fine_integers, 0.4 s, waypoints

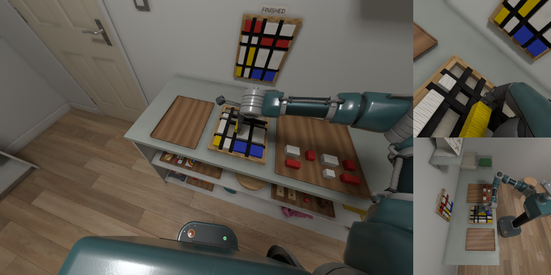R 560 -94 85, -1 0 -100, 99 -17 0, 84, tips 15 -2 125, 24 97 126, 6 97 126, -10 42 56, -22 42 51. Base. Camera 126 6 552, 58 7 -81, 12 -99 0
55974,-9441,8532,-24034,-20215,91,8376,1512,-199,12483,2365,9678,12560,616,9676,12550,-1028,4226,5602,-2181,4157,5062,0,0,0

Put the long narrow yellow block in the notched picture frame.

55676,-6348,6353,-24113,-20094,88,6921,1507,1560,12620,2366,8789,12668,611,8669,12538,-1051,4254,5597,-2108,4073,5105,0,3,-1
